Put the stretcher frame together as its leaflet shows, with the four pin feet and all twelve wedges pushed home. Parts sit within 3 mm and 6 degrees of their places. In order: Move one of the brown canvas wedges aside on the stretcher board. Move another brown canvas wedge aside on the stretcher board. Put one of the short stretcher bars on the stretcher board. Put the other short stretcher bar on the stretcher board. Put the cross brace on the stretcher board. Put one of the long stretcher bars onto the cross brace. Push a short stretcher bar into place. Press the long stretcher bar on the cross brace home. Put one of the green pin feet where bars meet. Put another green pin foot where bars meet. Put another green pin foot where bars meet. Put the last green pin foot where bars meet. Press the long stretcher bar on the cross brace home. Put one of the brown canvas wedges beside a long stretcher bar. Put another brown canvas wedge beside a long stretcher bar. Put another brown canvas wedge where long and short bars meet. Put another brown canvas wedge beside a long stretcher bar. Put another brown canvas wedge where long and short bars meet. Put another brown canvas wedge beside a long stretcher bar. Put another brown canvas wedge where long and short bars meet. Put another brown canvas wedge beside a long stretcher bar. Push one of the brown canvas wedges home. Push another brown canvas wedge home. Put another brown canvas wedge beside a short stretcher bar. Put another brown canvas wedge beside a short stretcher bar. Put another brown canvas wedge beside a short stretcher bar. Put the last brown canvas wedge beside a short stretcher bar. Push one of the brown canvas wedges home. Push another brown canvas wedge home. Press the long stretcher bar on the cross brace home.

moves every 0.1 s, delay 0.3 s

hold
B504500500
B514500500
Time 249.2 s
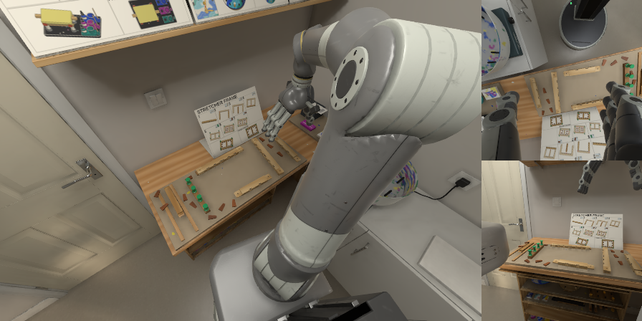C551 R548622387500600500406500465152t500408676i530590678m500590678r470590678e541528292

B522500500
B520500500
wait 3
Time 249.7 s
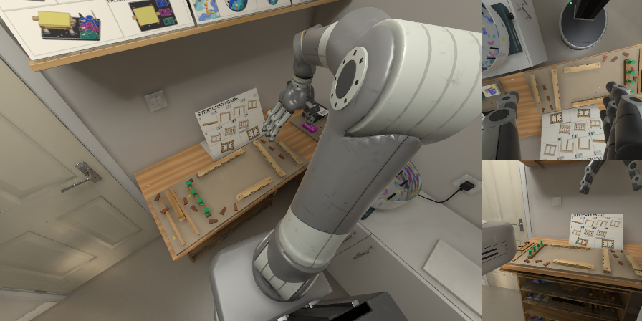C551 R549622387500600500406500465152t500408676i530590678m500590678r470590678e541528290

hold
hold
hold
hold
hold
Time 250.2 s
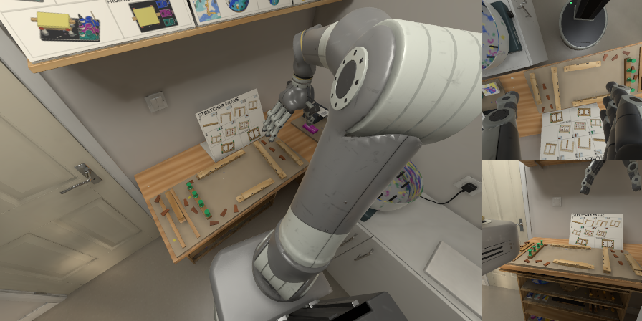C551 R549622387500600500406500465152t500408676i530590678m500590678r470590678e541528291

hold
hold
R500503499e500504500
R500509500e500510500
R500515500e500516500
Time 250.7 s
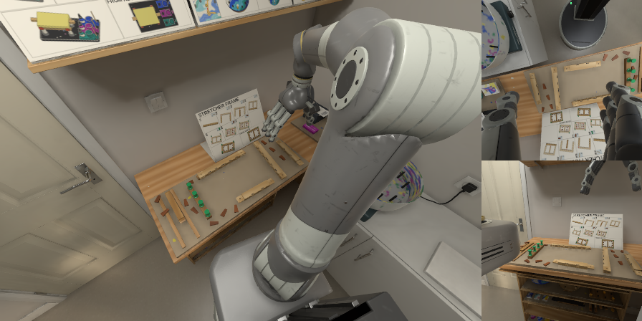C551 R548622387500600500406500465152t500408676i530590678m500590678r470590678e541528292

R500520500e500519500
R500524500e501521501
R500525500e501521501
R500524500e500521501
R500522500e500521500
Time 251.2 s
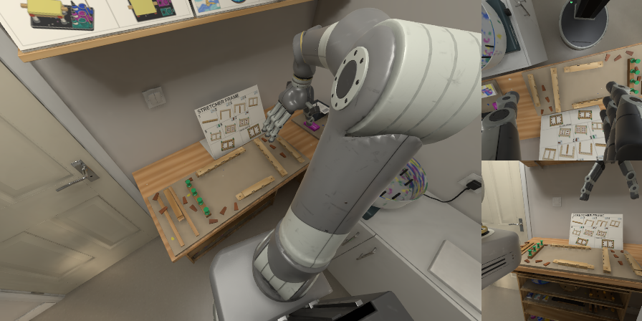C551 R548623387500600500406500465152t500408676i530590678m500590678r470590678e541528292

R500520500e500521500
R500520500e500521500
R500521500e500521500
R500521500e500521500
R500521500e500521500
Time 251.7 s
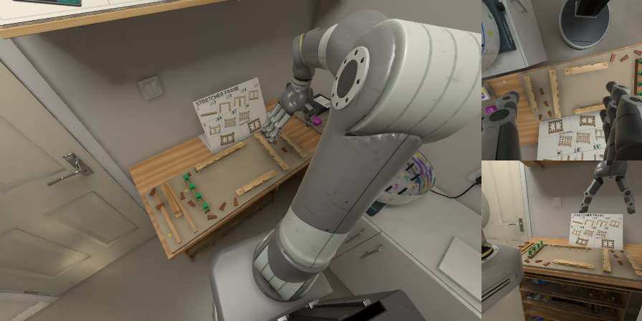C551 R548624387500600500406500465152t500408676i530590678m500590678r470590678e541527292

R500520500e500521500
R500519500e499521500
R500520500e499521500
R500521500e500521500
R500521500e500521500
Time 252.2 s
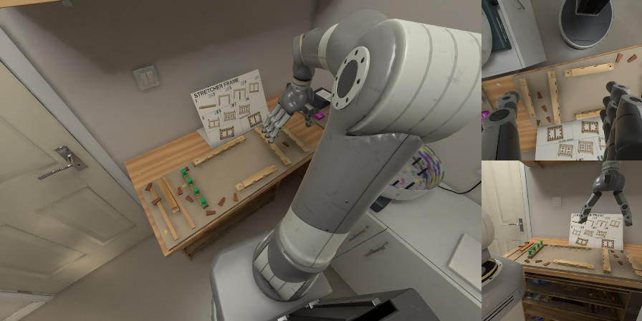C551 R548624387500600500406500465152t500408676i530590678m500590678r470590678e541527292

R500520500e500521500
R500517500e499520499
R500513500e499519498
R500508500e499512499
hold
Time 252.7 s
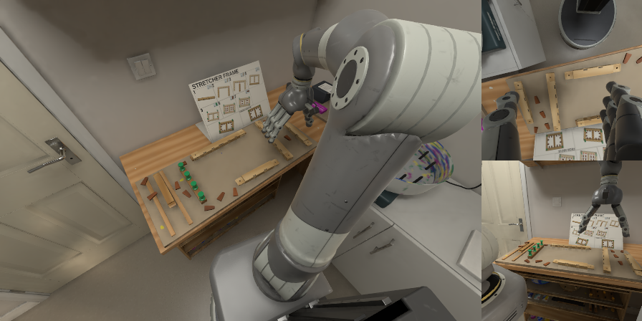C551 R548624387500600500406500465152t500408676i530590678m500590678r470590678e541527292

hold
hold
hold
hold
Ri500502499r500502499
Ri500510495r500510495
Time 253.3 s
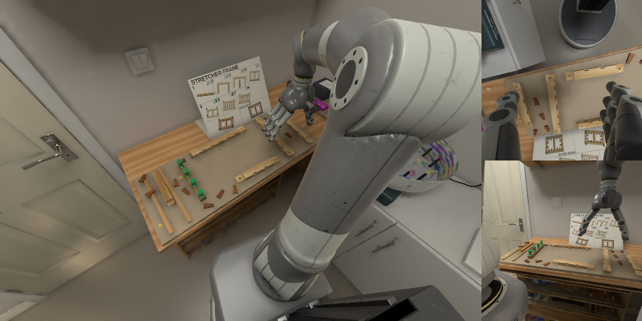C551 R549622387500600500406500465152t500408676i530590678m500590678r470590678e541528292

Ri500520490r500520490
Ri500523487r500523487
Ri500523484r500523484
Ri500515488r500515488
Ri500510492r500510492
Ri500504497r500504497
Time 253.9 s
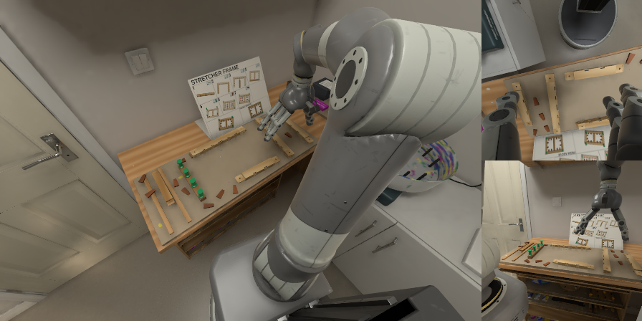C551 R549622387500600500406500465152t500407676i530612667m500590678r470612667e541528292

hold
R499500499500501500500t500508500m500493500
R498501499500502500500t500512500m500488500
R496502497500507500500t500511500m500489500
R493505495500514500500t500509499m500490499
R489507492500519500500t500507499m500490499
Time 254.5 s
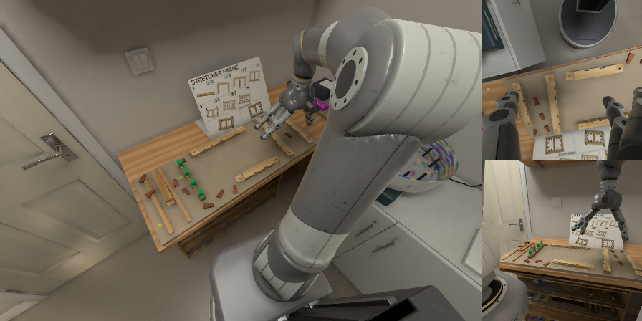C551 R548622387500600500406500465152t500410676i530625657m500588679r470625657e541528292

R485509490500524500500t500507500m500489500
R484510489500526501500t500506500m500488500
R484510488500527501500t500507500m500488500
R484510488500527500500t500508500m500488500
R484510489500527500500t500508499m500488500
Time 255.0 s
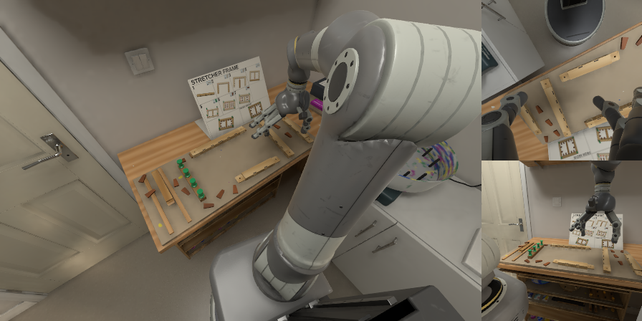C551 R543625384500600500400500494121t500425676i530625657m500569678r470625657e537527290

R484510489500527501500t500509499m500488498
R484510489500527501500t500509500m500488493
R485509489501526500500t500509500m500488487
R484510488501526500500t500510500m500487485
R484510488500527501500t500510500m500489490
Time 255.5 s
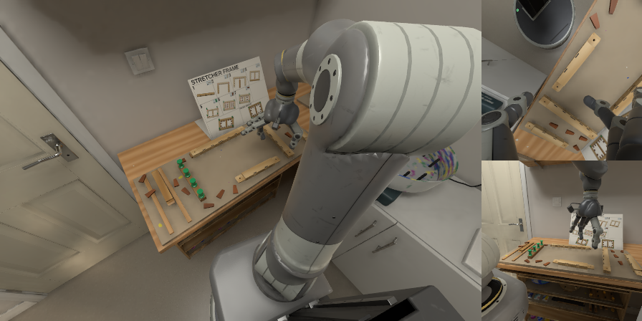C551 R534631377499600500411499545091t500436676i530625657m500550678r470625657e532526285

R484510489500527501500t500510497m500490495
R484510489500527501500t500512490m500491498
R484510488500527500500t500512486m500494499
R484510489501527500500t500513485m500495500
R484510489501526500500t500510490
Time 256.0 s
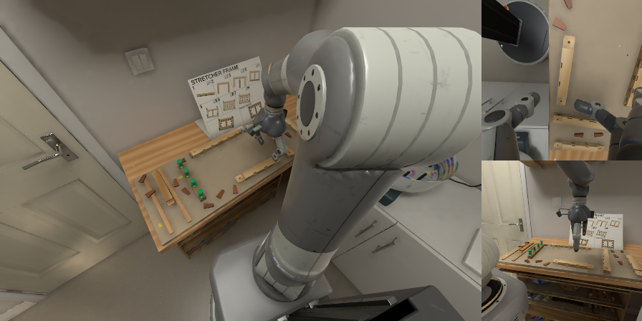C551 R526637371499600501445499583058t500449675i530625657m500530661r470625657e528525281

R484510489500526501500t500508495
R484510489500527501500t500506499
R484510489500527500500t500505501
R483509489501527500500
R483510488501527500500t500504500i500498502m500497499r500498502
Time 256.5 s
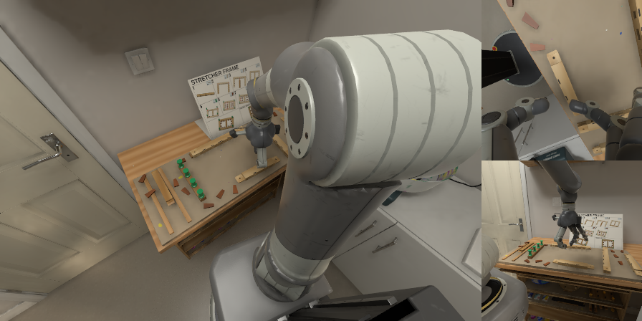C551 R517642365500600502494498600031t500468657i530625657m500523660r470625657e525525278

R484510488500527500500t500502500i500500499m500501500r500500499
R484510489500527500500i500499500m500498499r500499500
R484510490501527500500t500502500i500501499m500501500r500501499e494500498
R484510489501527500500
R484510489500527500500t500501500
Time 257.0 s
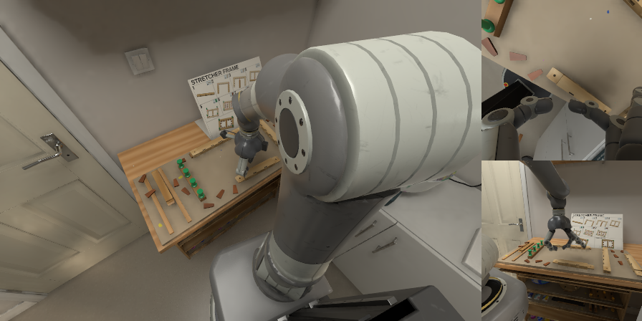C551 R507648358502600502550497587025t500474658i530623658m500522660r470623658e523525276

R484510489500526501500
R484510489500527501500
R484510489500527500500
R484510489500527500500
R484510489500527500500
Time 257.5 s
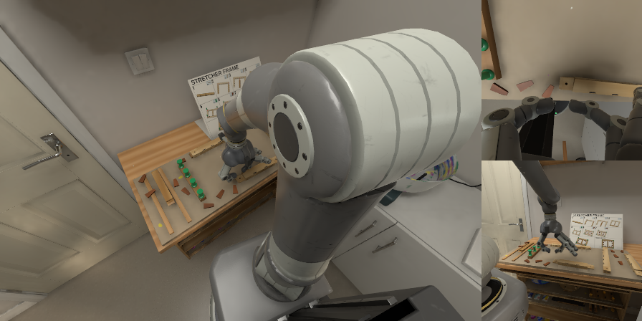C551 R499654352503600502583496555024t500475658i530625657m500522660r470625657e522525276

R484510489500527500500
R484510489501527500500
R484510489500527500500
R484510490500526500500
R486509491500525500500
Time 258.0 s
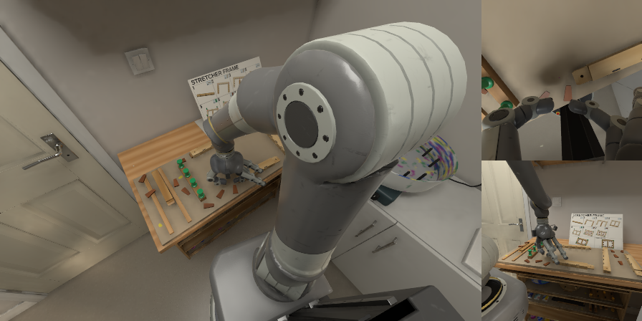C551 R491659346504600500600496506024t500475658i530624657m500522660r470624657e525525281

R489507492500520500500
R492505494500513500500
R496503497500507500500
R499501499500503500500
R499500500e503500504
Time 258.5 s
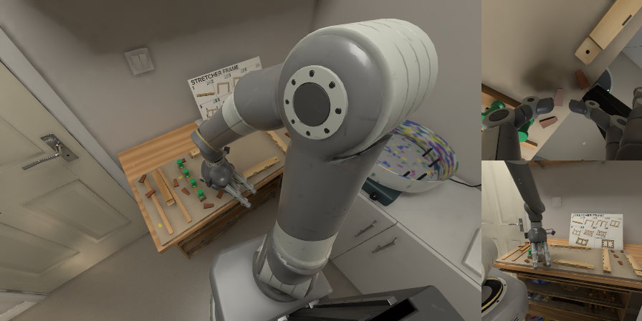C551 R483664341505600498592495460024t500475658i530624657m500522660r470624657e526526289

hold
hold
hold
R500503499
R501507500
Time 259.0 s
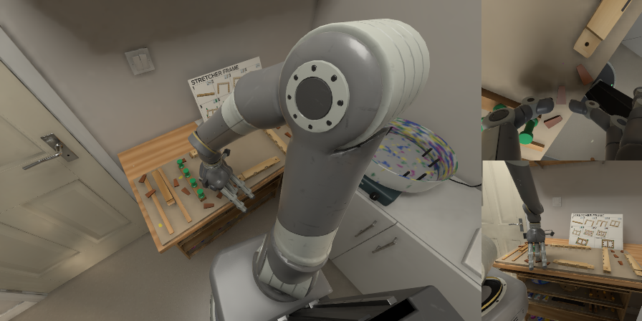C551 R481665340505600498589495454024t500475658i530624657m500522660r470624657e527527291

R501510500
R501512500
R501509500
R500505501
hold
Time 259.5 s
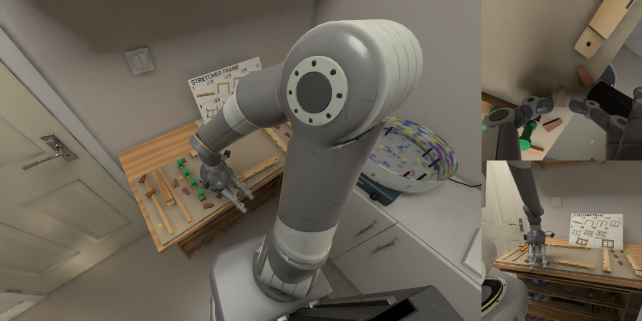C551 R481668340505600498589495454024t500475658i530624657m500522660r470624657e528528294

R500500500
Rt500504500m500496500
Rt500505500m500495500
hold
Rt500504500m500495500
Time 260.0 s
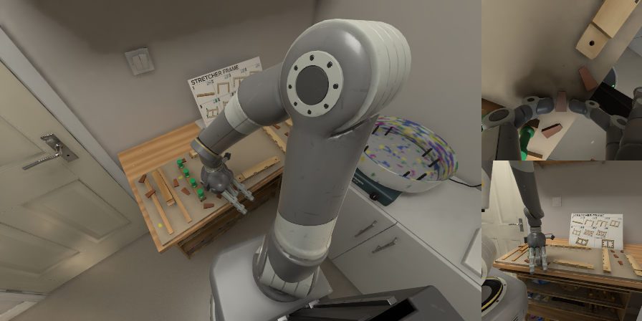C551 R482671340505600498589495454024t500475658i530624657m500522660r470624657e529528298

Rt500503500m500495500
Rt500503500m500495500
Rt500499500m500499500
Rt500501499i500496504m500497498r500496504
Ri500493506r500493506
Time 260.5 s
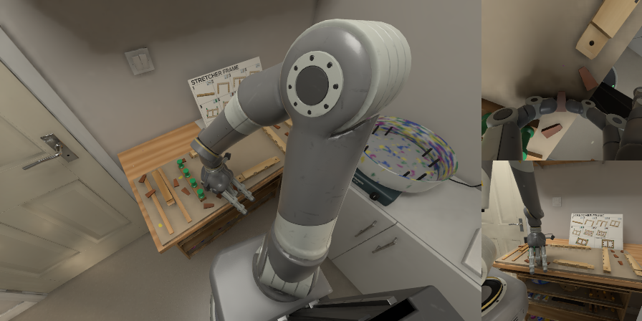C551 R482670340505600498589495454012t500481658i530624657m500515660r470624657e529528298

Rt500503498i500493506m500496498r500493506
Rt500503499i500495504r500495504
Ri500495504r500495504
Rt500502499i500495503r500495503
R500500500500499500500
R501498502500497500500i500497502r500497502
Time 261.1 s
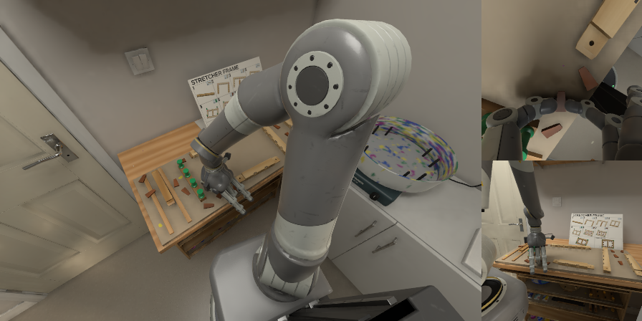C551 R482670340505600498589495454011t500480658i530617663m500515660r470617663e529528298

R503495506500495500500i500496503r500496503
R507488515500488500500
R511483524500480500500
R514484533500472500500e514503506
R517489539500466500500
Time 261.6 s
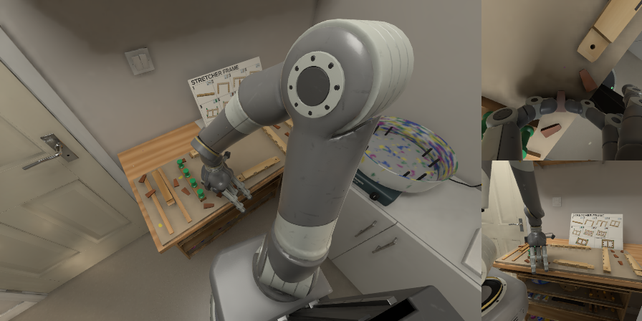C551 R482669341505600498591495458011t500481658i530611667m500515660r470611667e529528297

R519494544500463500500
R520498545500461500500
R520500546500460500500e528516532
R521501547501460500500e529518531
R521501547501460500500e527519528
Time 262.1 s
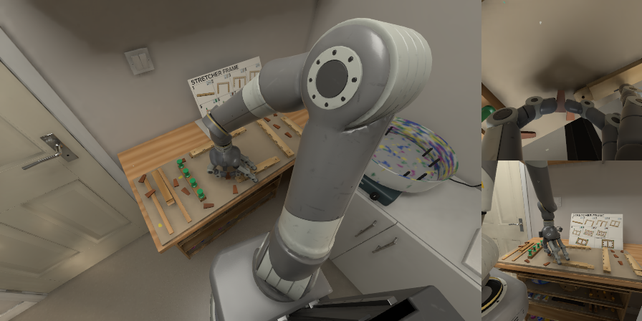C551 R490662360504600501599495512011t500481658i530609669m500515660r470609669e537530302

R521500546501460499500e525521527
R520500546501460499500e524522526
R520500546501460500500e523524525
R520500545501461500500e521525524
R520500544501462500500e518525523
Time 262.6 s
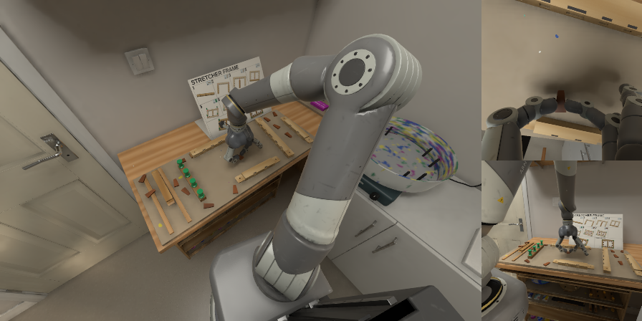C551 R503662388502600504557496582011t500480658i530609669m500515660r470609669e555543321

R519501543501463500500e514526522
R518502541501464499500e511526522
R517505539501466499500
R515510536501468500500
R513512529501474500500
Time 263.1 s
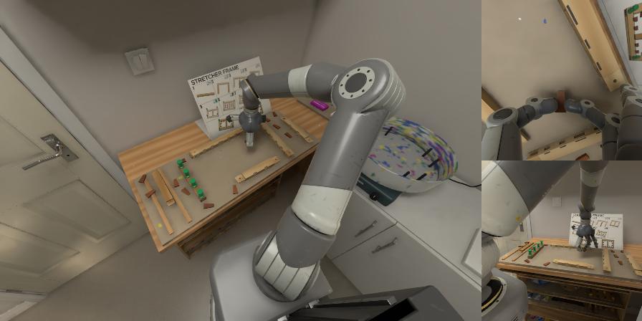C551 R512663411499600505493495600011t500480658i530609669m500515660r470609669e563555332

R509511520501483500500
R505507511501491499500
R502503505
hold
R499500501500500500500
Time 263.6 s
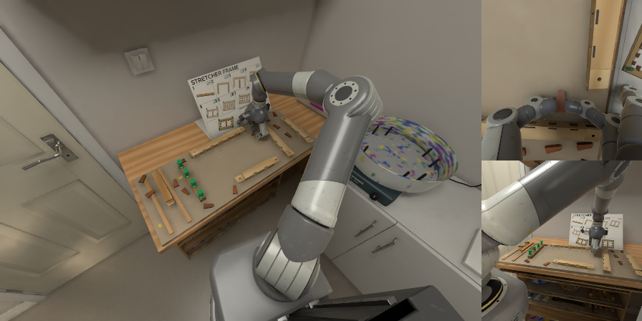C551 R520668428496600504443495582011t500481658i530608669m500515660r470609669e566569343

R499500500
hold
hold
R500501500
R500503500
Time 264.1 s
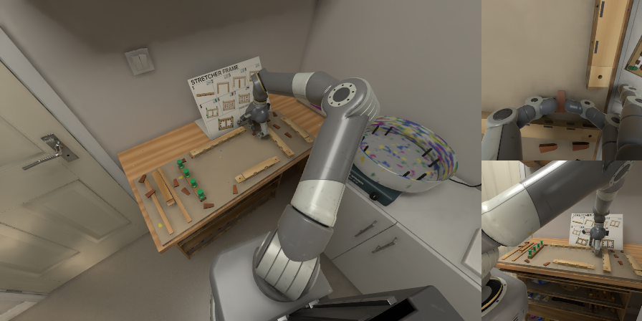C551 R520668429496600504441494581011t500480658i530608670m500515660r470609669e566569343

R500505500
R500506500
R499504500
hold
hold
Rm500497499
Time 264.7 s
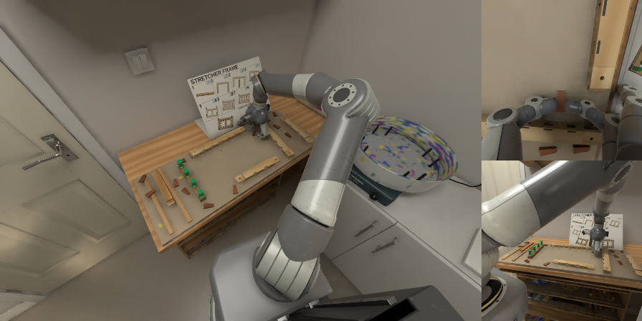C551 R520670429496600504441494581011t500481658i530608670m500515660r470608669e567569343

R500500500t500501500m500499500
Rt500499500m500501500
R500499500t500498500m500502500
R499498499500501499500t500496500m500503500
R498496496500504499500t500494500i500505497m500507500r500505497
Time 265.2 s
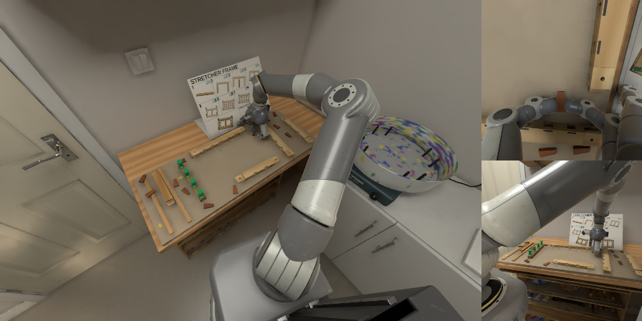C551 R520670429496600504441494581011t500481658i530608670m500515660r470609669e567569343

R497490488500508500500t500496500i500510493r500510493e501491492
R495485480500513500500i500512491r500511491e502484486
R492484470500521500500i500510492r500509492e500476480
R488487462499527500500i500507494r500507494e497472476
R486492455499531500500e494470473
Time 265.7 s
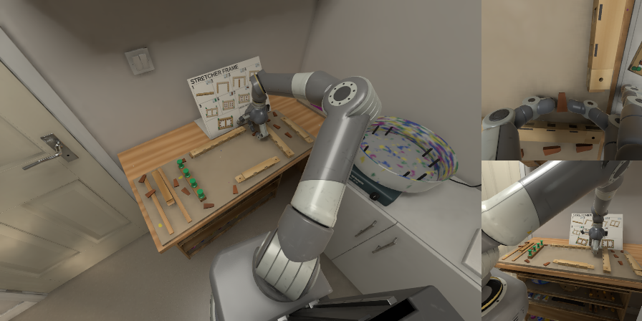C551 R519668427497600505447495584022t500476658i530613666m500521660r470614666e566567341

R486497450499535500500i500502498e490469470
R485499447499537500500r500501499e487470469
R484499447499537500500e483471469
R484500447499537500500i500503497e480472469
R484500447499537500500e477473468
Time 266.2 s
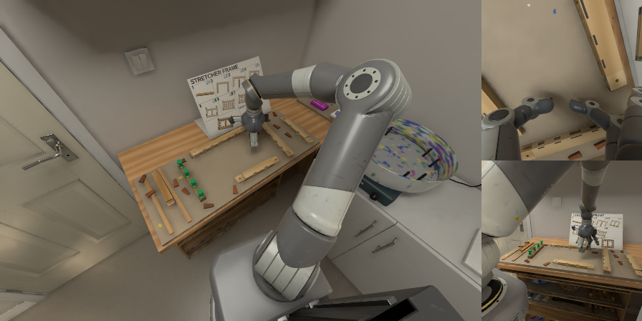C551 R513662405500600506497494600024t500475658i530623659m500522660r470624657e564551327

R485500447499537501500e474475466
R484500448500537501500e471476464
R484499448499537500500e468479462
R485500449499536500500e465482460
R486502453499533501500e465486461
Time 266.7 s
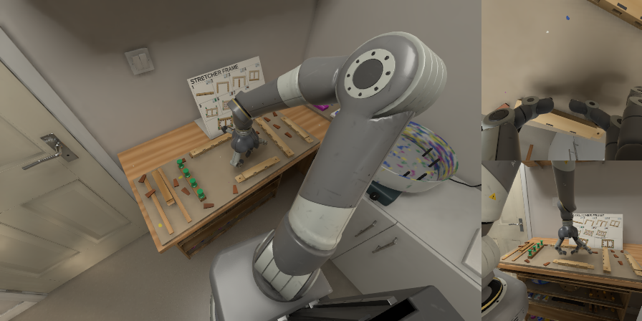C551 R505662375503600504563494577024t500475658i530622659m500522660r470625657e551535309

R488503460499528501500
R492504474499519500500
R496505487499510500500
R498504495499504501500
hold
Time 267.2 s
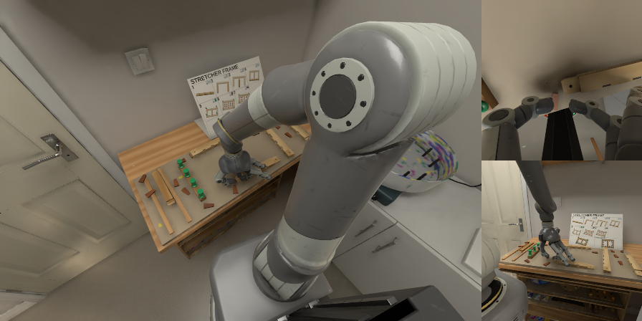C551 R497663348506600502598494520024t500475658i530622659m500522660r470625657e529526285

hold
hold
hold
hold
R500503500
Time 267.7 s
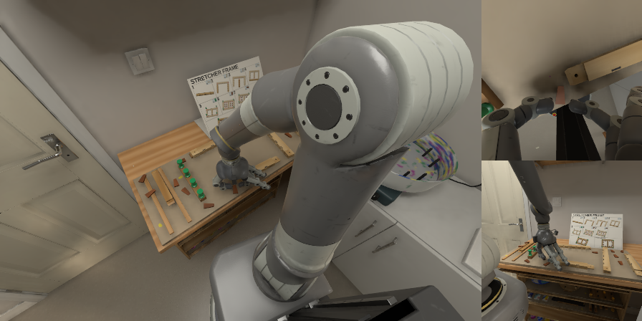C551 R496665345505600501599495514024t500475658i530622659m500522660r470625657e529526285

R500507499
R500511500
R500512500
R500509500
R500505500
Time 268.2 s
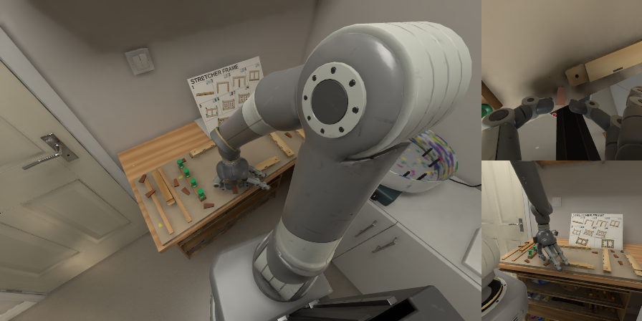C551 R496666345505600501599495514024t500475658i530622659m500522660r470625657e531526288

hold
hold
Rt500505500i500503497m500496500
Rm500495500
Rt500505500m500495500
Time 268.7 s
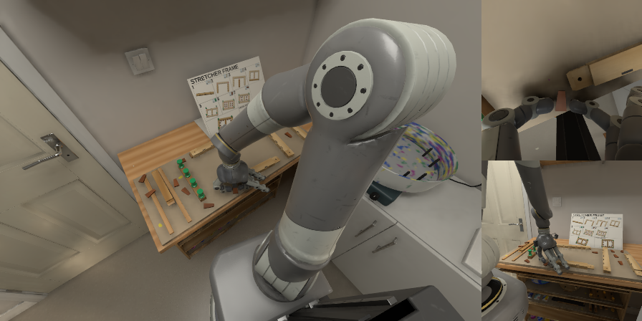C551 R496670345505600501599495514024t500475658i530622659m500522660r470625657e535528294

Rt500504500i500503497m500495500
Rt500503500m500495500
Rt500503500m500495500
Rt500499499m500499499
Rt500501498i500502498m500496497r500497503
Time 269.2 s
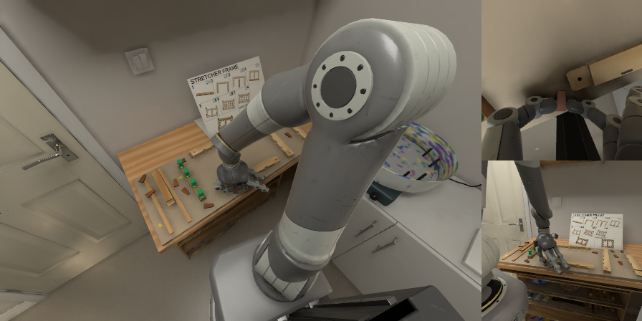C551 R496670345505600501599495514012t500480658i530621660m500516660r470625657e535528294

Ri500499501r500493506
Rt500503499i500497502m500496499r500493506
Ri500497502m500497499r500492506
Rr500492506
Ri500494504r500493505
Rt500502499i500493505r500494504
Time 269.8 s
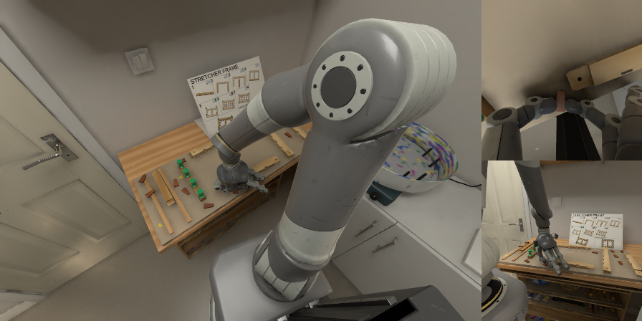C551 R496670345505600501599495514011t500480658i530619662m500514660r470619662e535528294

R500497500
R500493500i500496503m500496498
R501485501500501500500
R502478502
R508478508500502500500
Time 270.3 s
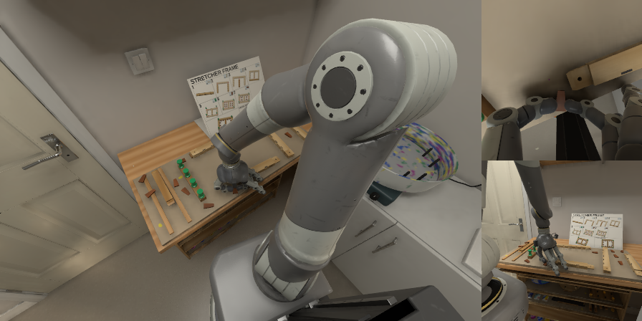C551 R496670345505600501599495514011t500480658i530611668m500515660r470609669e534527293

R516483516500504500500
R525490524499507500500
R532495530499509500500e538504526
R534499532500509500500e542506529
R535500533500509500500e536508527
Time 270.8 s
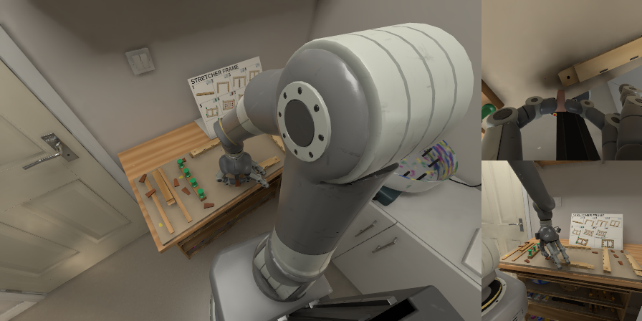C551 R500660349505600501599495510011t500480658i530609669m500515660r470609669e525525280

R534500532500509499500e529509524
R534500533501509499500e525510522
R534500533501510499500e523510521
R534500533501510499500e522512521
R534500534501509499500
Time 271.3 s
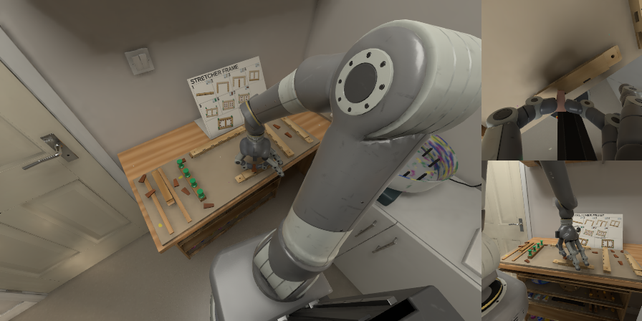C551 R518659366504600499600495493011t500480658i530608669m500515660r470609669e544529295

R534500533500509499500
R534500533500509500500
R534500533501509500500
R534500532501509499500e516516519
R534500532501509499500e517517520
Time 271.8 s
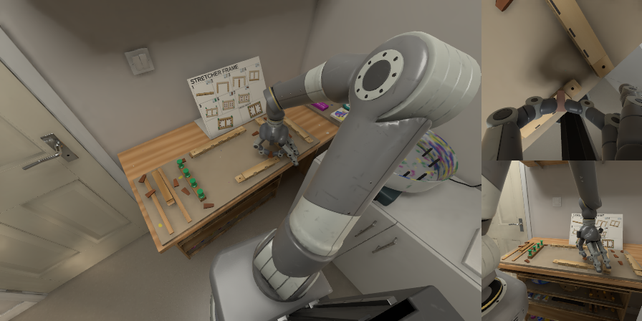C551 R538659386505600498596495473011t500480658i530608669m500515660r470609669e558537309

R533503532501509499500e514518520
R531507530500509499500e512519521
R525512525500507500500
R521517521501506500500
R516517515501505499500
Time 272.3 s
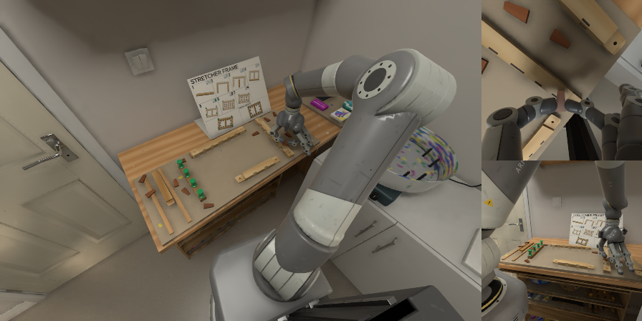C551 R557660404505600497590495457011t500480658i530609669m500515660r470609669e566547320

R511513510501503499500
R506507506
R503502503
hold
hold
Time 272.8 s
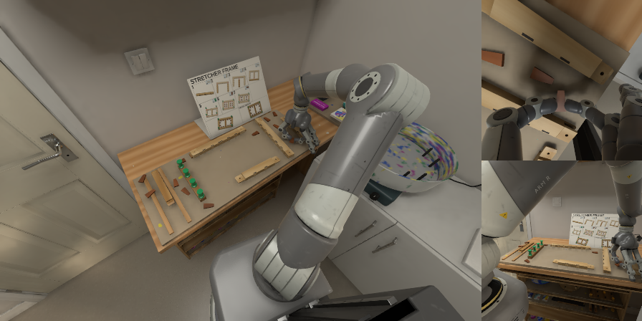C551 R566667413504600496586495449011t500480658i530608669m500515660r470609669e570554327

R499502499
R500505500
R500506500
R500505500
hold
